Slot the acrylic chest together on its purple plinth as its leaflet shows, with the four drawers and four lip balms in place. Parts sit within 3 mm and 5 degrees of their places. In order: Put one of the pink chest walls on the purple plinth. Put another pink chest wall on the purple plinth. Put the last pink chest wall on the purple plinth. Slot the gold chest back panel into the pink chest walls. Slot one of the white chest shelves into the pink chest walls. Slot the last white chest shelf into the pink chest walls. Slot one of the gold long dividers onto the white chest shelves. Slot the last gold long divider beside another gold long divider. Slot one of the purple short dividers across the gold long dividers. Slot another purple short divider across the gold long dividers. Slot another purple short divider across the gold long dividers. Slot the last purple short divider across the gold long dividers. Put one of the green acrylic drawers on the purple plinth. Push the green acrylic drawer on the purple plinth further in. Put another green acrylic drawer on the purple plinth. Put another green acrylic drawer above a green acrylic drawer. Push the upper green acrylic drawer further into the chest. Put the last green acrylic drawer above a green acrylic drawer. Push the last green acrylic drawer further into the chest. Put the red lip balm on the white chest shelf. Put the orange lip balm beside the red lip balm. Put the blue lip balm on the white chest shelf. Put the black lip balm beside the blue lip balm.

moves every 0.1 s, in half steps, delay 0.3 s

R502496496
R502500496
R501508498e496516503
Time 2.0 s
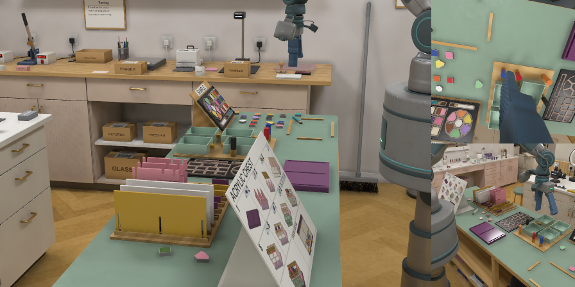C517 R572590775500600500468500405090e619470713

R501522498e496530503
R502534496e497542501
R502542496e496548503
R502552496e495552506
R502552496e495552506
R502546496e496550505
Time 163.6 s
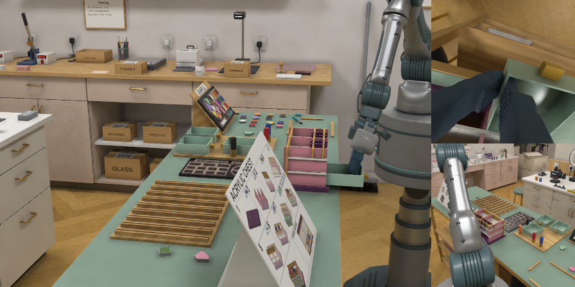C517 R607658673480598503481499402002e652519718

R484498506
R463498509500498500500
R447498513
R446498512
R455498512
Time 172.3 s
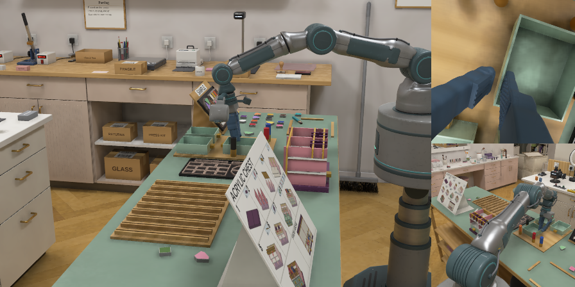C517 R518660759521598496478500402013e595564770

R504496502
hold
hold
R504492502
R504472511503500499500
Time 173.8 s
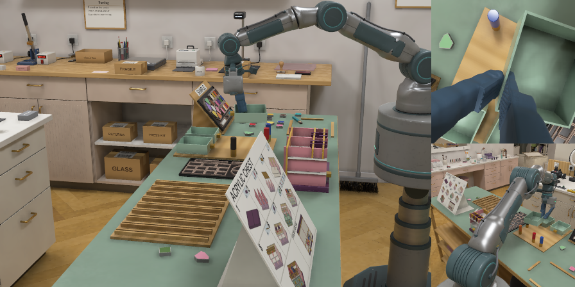C517 R527627761521597510507508401002e605539767

R556460409496448498500
R560468411495448497500
R562474412495448497500
R564478413495448497500
R567482415495448497500
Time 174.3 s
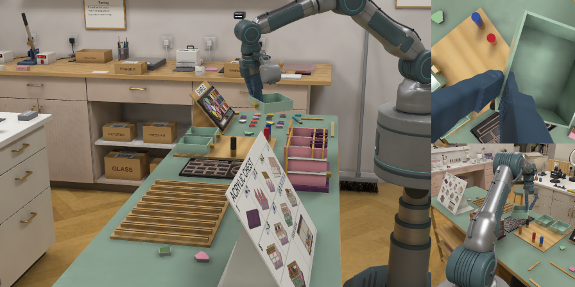C517 R542615735515597517556506417002e618526754

R570486418495448497500
R573490422495448497500
R576494423496448498500
R577498426496446498500
R577502431496446498500
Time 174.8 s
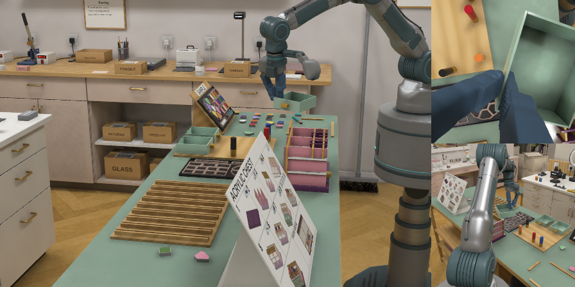C517 R558612714507598519588503452002e630516745

R579504436495448496500
R582506439495448496500
R583508442496448498500
R583514447496448498500
R581516450498448499500
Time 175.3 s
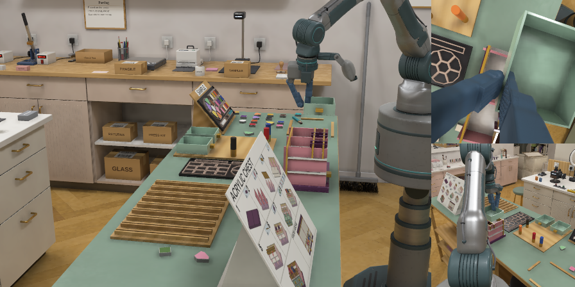C517 R578614696500598518600501498002e643510739

R581520455499446497500
R582522457499446497500
R580526463498448499500
R578526466498448499500
R575530472498448499500
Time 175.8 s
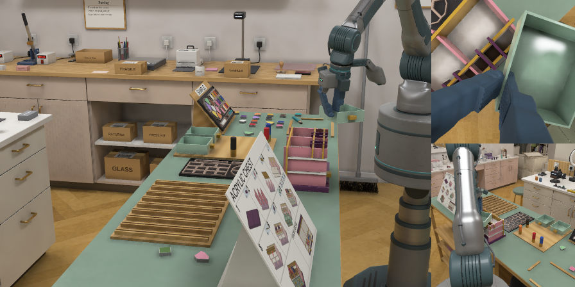C517 R598619683492599515589500545002e655506735

R572536474500448500500
R568542477500448500500
R563548479500446500500
R554558484501446503500
R541568488501448503500
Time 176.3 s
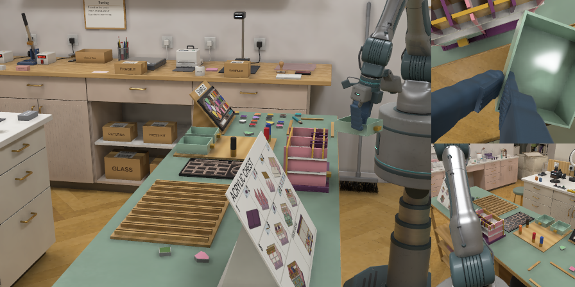C517 R616629676486599509559501581002e663504732

R514584493503454504500
R487592498503462504500
R464584505503476504500
R452564513501488503500
R454536513
